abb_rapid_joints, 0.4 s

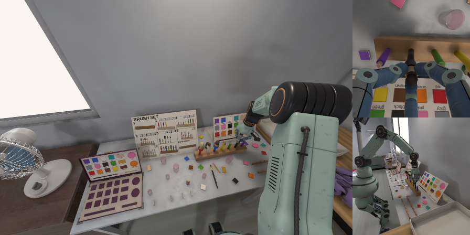R joints 34 34 91 7 47 -100, 439 -303 114, 1 -1 -100, 47 88 0, 11, tips 0 -14 146, 11 7 146, -12 7 146. Torso joints 255. Base. Camera 55 194 730, 73 -15 -67, -20 -98 0
MoveAbsJ [33.5,34.4,91.0,6.6,46.8,-99.7], vmax, fine, tool0;
g_MoveTo 10.7;
Set_thumb [0.0,-13.7,145.7];
Set_index [11.4,6.5,146.0];
Set_middle [-11.6,6.5,145.7];
Set_torso [255.1];
Set_base [0.0,0.0,0.0];

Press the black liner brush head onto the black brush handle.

MoveAbsJ [33.4,35.5,90.9,6.7,46.1,-99.8], vmax, fine, tool0;
g_MoveTo 7.2;
Set_thumb [0.0,6.3,134.7];
Set_index [-13.6,-7.6,127.8];
Set_middle [12.5,-7.5,127.6];
